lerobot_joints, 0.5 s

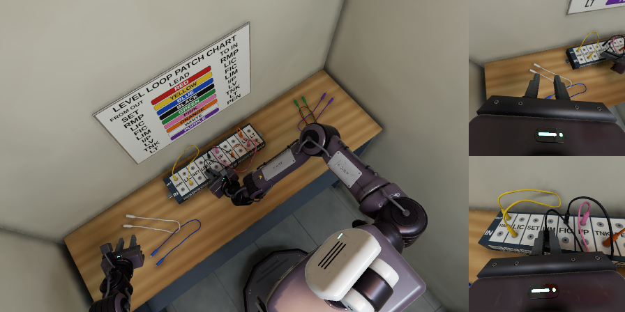R joints 78 7 -134 80 -1 -56 -50, 598 31 62, 86 18 -48, 20 -98 0, 10. L joints 107 102 -117 118 -36 -3 -98, 495 385 237, 67 -24 -70, -34 -94 0, 29. Torso joints 859. Base. Camera 140 148 1319, 34 -17 -93, -57 -82 -5
{"right_j1.pos": 78.2, "right_j2.pos": 6.9, "right_j3.pos": -134.3, "right_j4.pos": 80.0, "right_j5.pos": -0.6, "right_j6.pos": -55.7, "right_j7.pos": -50.0, "right_grip.pos": 9, "left_j1.pos": 106.6, "left_j2.pos": 101.5, "left_j3.pos": -117.3, "left_j4.pos": 117.9, "left_j5.pos": -36.3, "left_j6.pos": -3.5, "left_j7.pos": -97.9, "left_grip.pos": 26, "t1.pos": 859.1, "forward.pos": 0.0, "left.pos": 0.0, "turn_left.pos": 0.0}

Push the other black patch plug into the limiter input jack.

{"right_j1.pos": 78.2, "right_j2.pos": 7.8, "right_j3.pos": -132.5, "right_j4.pos": 80.6, "right_j5.pos": -3.5, "right_j6.pos": -53.9, "right_j7.pos": -50.1, "right_grip.pos": 0, "left_j1.pos": 106.7, "left_j2.pos": 101.7, "left_j3.pos": -117.1, "left_j4.pos": 118.1, "left_j5.pos": -36.6, "left_j6.pos": -3.4, "left_j7.pos": -97.9, "left_grip.pos": 26, "t1.pos": 858.3, "forward.pos": 0.1, "left.pos": 0.0, "turn_left.pos": 0.0}
